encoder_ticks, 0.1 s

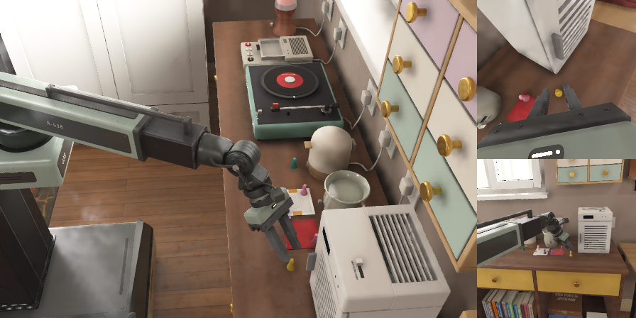R joints 25 109 -14 -58 24, 723 -369 62, 40 -40 -82, -71 -71 0, 34. Torso joints 532. Camera 559 -1020 996, 5 72 -69, 100 -7 -1
2332,109,1894,1392,2318,34,532

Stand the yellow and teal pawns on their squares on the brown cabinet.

2341,134,1929,1330,2292,34,533
